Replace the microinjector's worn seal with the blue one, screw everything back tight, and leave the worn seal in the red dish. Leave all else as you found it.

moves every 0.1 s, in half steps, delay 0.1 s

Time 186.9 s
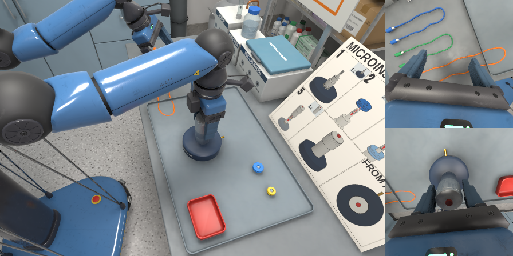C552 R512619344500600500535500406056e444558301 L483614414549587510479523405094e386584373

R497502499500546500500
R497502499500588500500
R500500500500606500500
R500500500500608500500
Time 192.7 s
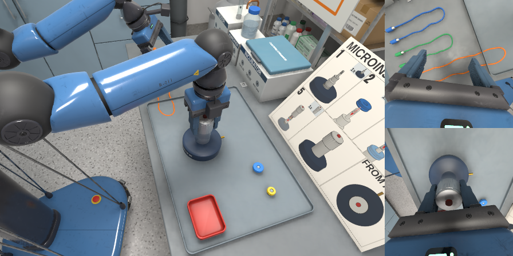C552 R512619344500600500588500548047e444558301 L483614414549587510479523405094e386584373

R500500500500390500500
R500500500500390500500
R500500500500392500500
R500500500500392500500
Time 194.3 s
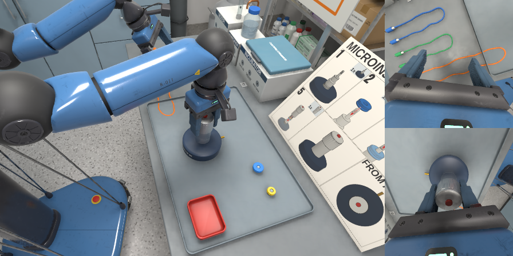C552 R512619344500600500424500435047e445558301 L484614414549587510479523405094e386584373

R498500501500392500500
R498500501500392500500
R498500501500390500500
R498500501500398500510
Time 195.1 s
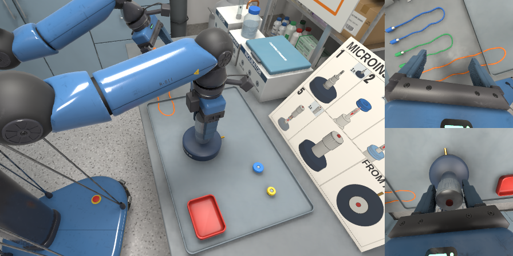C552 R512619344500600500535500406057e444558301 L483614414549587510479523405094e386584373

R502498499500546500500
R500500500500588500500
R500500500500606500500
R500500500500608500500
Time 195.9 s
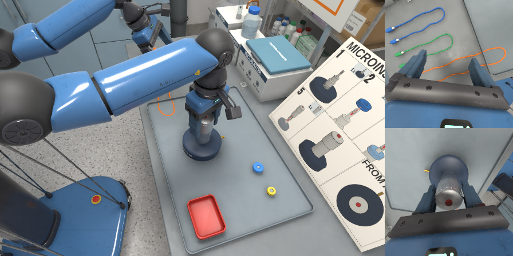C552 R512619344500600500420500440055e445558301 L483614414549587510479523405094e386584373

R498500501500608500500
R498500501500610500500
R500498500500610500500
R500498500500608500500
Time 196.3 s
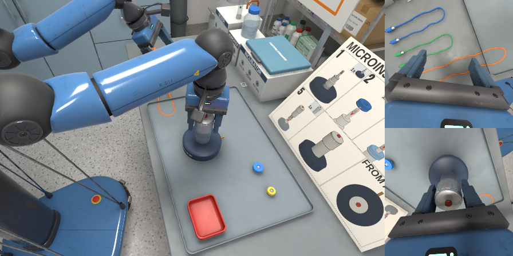C552 R512619344500600500400500509055e444558301 L483614414549587510479523405094e386584373

R500500500500608500500
R500500500500610500500
R500498500500610500500
R500498500500608500500
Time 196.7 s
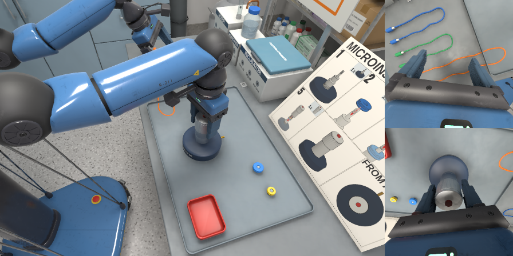C552 R512619344500600500449500586055e444558301 L483614414549587510479523405094e386584373

R500500500500608500500
R500500500500608500500
R500500500500608500500
R500500500500610500500
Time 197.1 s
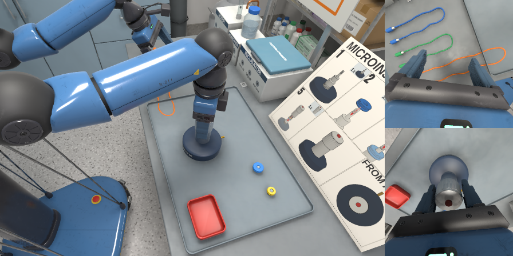C552 R512619344500600500530500596055e444558301 L483614414549587510479523405094e386584373

R500498500500610500500
R498498501500608500500
R497500499500608500500
R499500498502610499500
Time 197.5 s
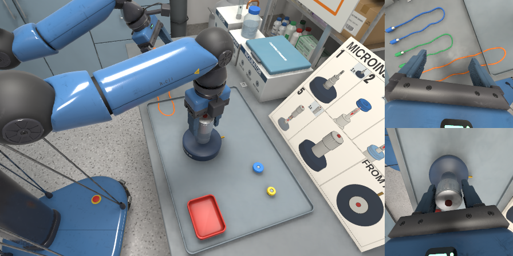C552 R512619344500600500591500542055e445557301 L483614414549587510479523405094e386584373

R500500500502610499500
R500500500500608500500
R500498500500608500500
R500498500500602500500
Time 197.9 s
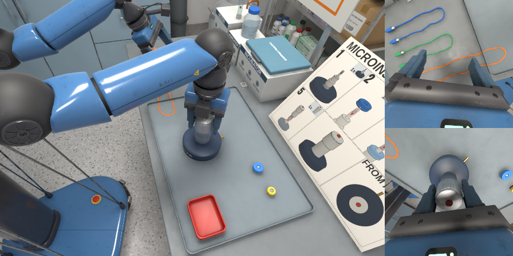C552 R512619344500600500592500461055e444558301 L483614414549587510479523405094e386584373

R500500500500564500500
hold
hold
R500500500500500500460
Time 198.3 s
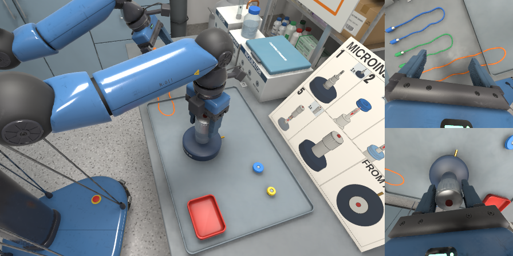C552 R512619344500600500570500429055e444558301 L483614414549587510479523405094e386584373

R500500500500500500460
R500498500500500500460
hold
R498500501500500500460
R498500501500500500490
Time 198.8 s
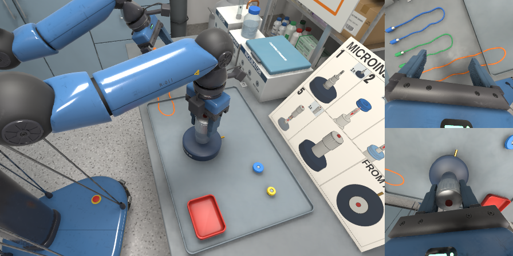C552 R512619344500600500570500429046e444558301 L483614414549587510479523405094e386584373

R500500500500500500490
R500500500500498500490
hold
R500500500500500500500
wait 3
R498498501500454500500
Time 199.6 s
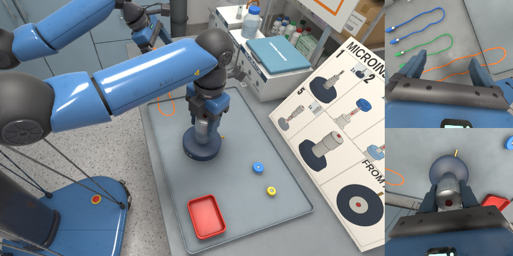C552 R512619344500600500570500429046e444558301 L483614414549587510479523405094e386584373

R498498501500408500500
R500498500500392500500
R500498500500392500500
R500498500500392500500
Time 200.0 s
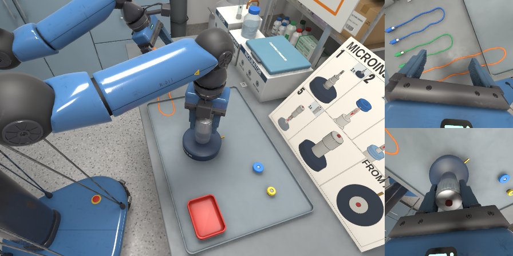C552 R512619344500600500599500487046e444558301 L484614414549587510479523405094e386584373

R500498500500392500500
R500498500500390500500
R500498500500390500500
R500498500500390500500
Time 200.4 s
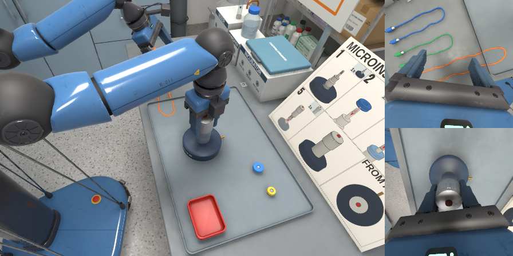C552 R512619344500600500582500557046e444558301 L483614414549587510479523405094e386584373

R500498500500392500500
R500498500500392500500
R500498500500392500500
R500498500500390500500
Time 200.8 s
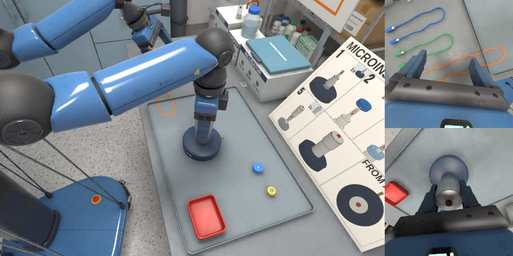C552 R512619344500600500503500600046e444558301 L483614414549587510479523405094e386584373

R500498500500390500500
R500498500500392500500
R500498500500390500500
R500498500500392500500
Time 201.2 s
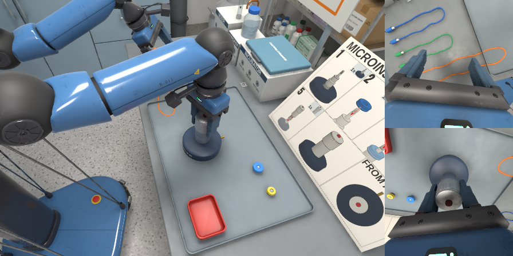C552 R512619344500600500427500569046e444558301 L483614414549587510479523405094e386584373

R500498500500392500500
R498498501500390500500
R498498501500390500500
R498498501500392500500
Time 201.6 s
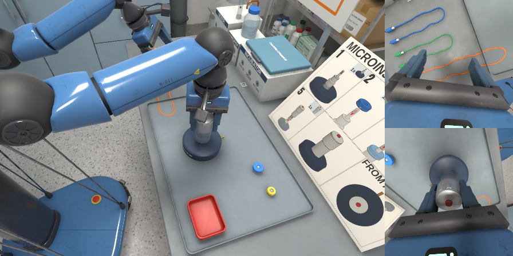C552 R512619344500600500400500492046e444558301 L484614414549587510479523405094e386584373

R498498501500392500500
R498498501500390500500
R498498501500390500500
R498498501500392500500
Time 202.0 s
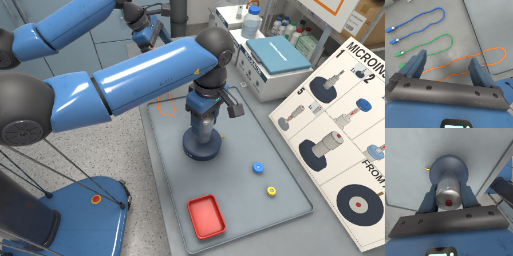C552 R512618344500600500431500427046e444558301 L484614414549587510479523405094e386584373

R498498501500392500500
R498498501500392500500
R498498501500398500510
R498498501500436500509
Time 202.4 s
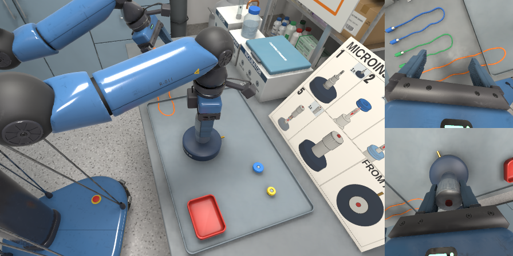C552 R512618344500600500517500402046e444558301 L484614414549587510479523405094e386584373

hold
hold
R500500500500508500500
R499500498500546500500
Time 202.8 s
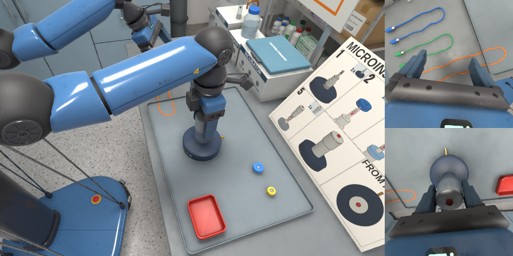C552 R512618344500600500535500406055e444558301 L483614414549587510479523405094e386584373

R501500497500588500500
R502500499500606500500
R500500500500608500500
R498500501500608500500
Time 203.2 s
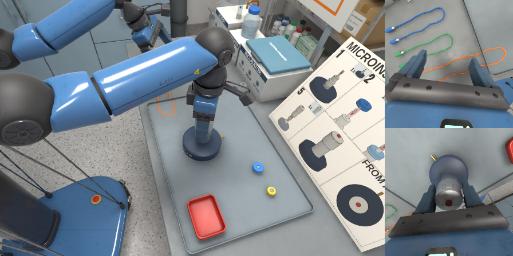C552 R512618344500600500480500402055e444558301 L483614414549587510479523405094e386584373

R498498501500610500500
R500498500500610500500
R500500500500608500500
R500500500500608500500
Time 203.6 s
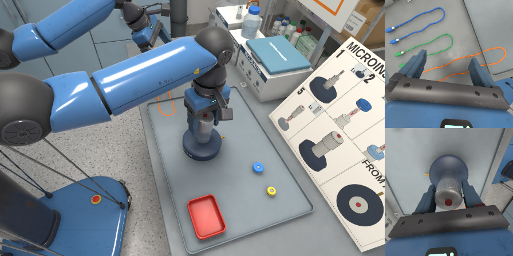C552 R512618344500600500409500458055e444558301 L483614414549587510479523405094e386584373

R500500500500602500500
R500498500500562500500
R500498500500522500500
hold
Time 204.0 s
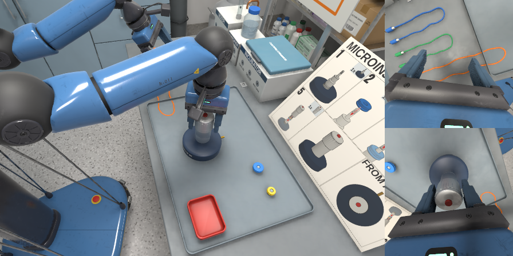C552 R512618344500600500401500515055e444558301 L483614414549587510479523405094e386584373

R499500498500498500460
R500500500500498500460
R500500500501500502460
hold
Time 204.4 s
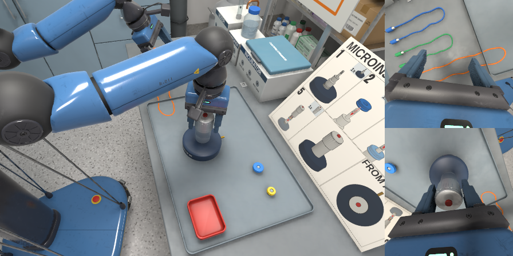C552 R512618344500600500401500516055e444558301 L483614414549587510479523405094e386584373

R499500498500500500460
R499500498500500500490
R500500500500500500490
R500500500500500500490
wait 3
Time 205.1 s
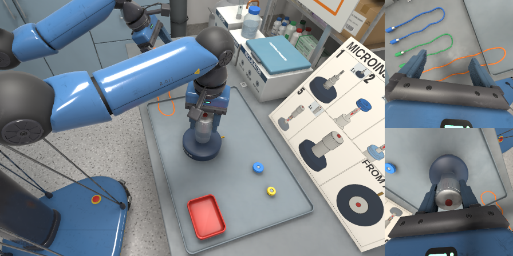C552 R512618344500600500401500516046e445558301 L483614414549587510479523405094e386584373

hold
R499500498500454500500
R499500498500406500500
R500498500500392500500
R500498500500392500500
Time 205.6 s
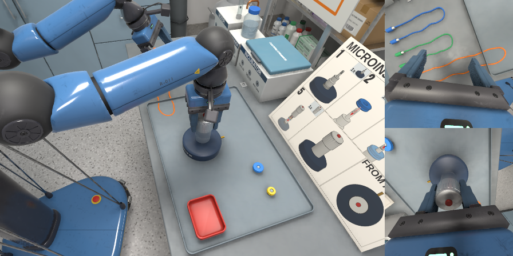C552 R512618344500600500404500471046e445558301 L483614414549587510479523405094e386584373

R500500500500392500500
R500498500500390500500
R500498500500390500500
R500496500500390500500
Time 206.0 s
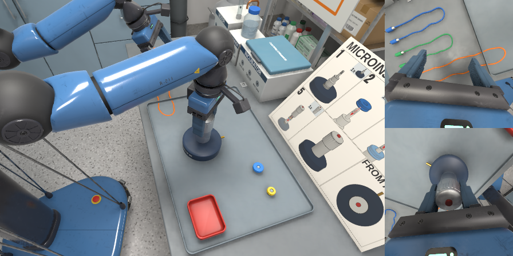C552 R512618344500600500457500410046e445557301 L483614414549587510479523405094e386584373

R500494500500392500500
R500492500500400500500
R500494500500438500500
R498494501502478499500
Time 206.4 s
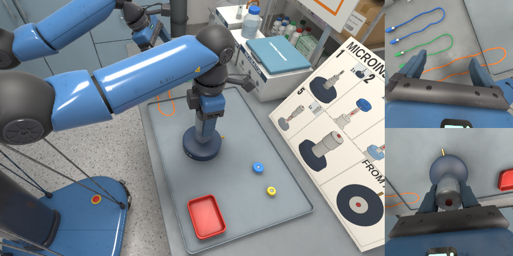C552 R512617344500600499532500405046e445557301 L484614414549587510479523405094e386584373

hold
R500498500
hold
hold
